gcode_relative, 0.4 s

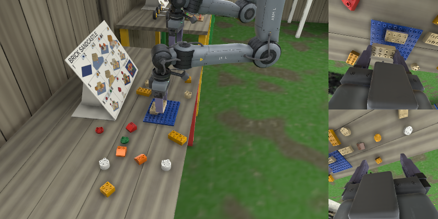R 390 37 169, 0 0 -100, 0 -100 0, 94. L 322 389 67, 0 0 -100, 16 -99 0, 63. Base. Camera 19 1116 660, 29 -73 -62, -93 -37 0

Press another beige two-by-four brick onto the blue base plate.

T2 G91 G1 X3.1 Y-28.7 Z-27.3 A0.3 B0.1 C0.4 S52.6
